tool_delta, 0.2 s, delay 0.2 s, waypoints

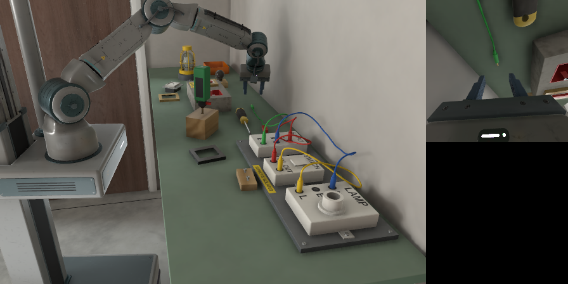R 157 410 1338, 3 88 48, -100 0 6, 51. Base. Camera 482, 0 43 90, 100 1 0

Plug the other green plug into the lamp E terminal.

R531501537495491492475 B500500500
